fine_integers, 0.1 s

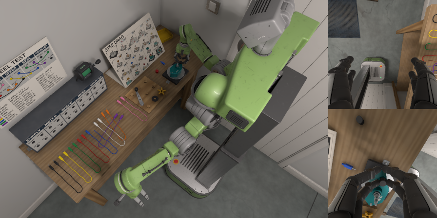R 472 -275 85, 0 0 -100, -91 -41 0, 1, tips 18 -10 144, 18 8 144, -18 15 147, -18 -14 146. L 151 567 190, 1 -1 -100, 100 0 1, 126, tips 18 74 147, 18 -74 147, -18 -74 147, -18 74 147. Base. Camera -26 639 1309, 26 -39 -88, -79 -62 4
47187,-27454,8461,26364,-17078,33,128,1849,-978,14448,1842,750,14400,-1842,1498,14680,-1842,-1411,14635,15090,56675,18988,22129,22165,20,12610,1842,7400,14657,1842,-7408,14653,-1842,-7408,14653,-1842,7408,14653,0,0,0

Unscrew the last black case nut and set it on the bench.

47871,-26937,8468,29795,-9915,-13,0,1849,167,13908,1842,-876,13468,-1842,-1062,13422,-1842,950,13444,15094,56661,18998,22128,22165,21,12610,1842,7401,14657,1842,-7408,14653,-1842,-7408,14653,-1842,7409,14653,2,0,1
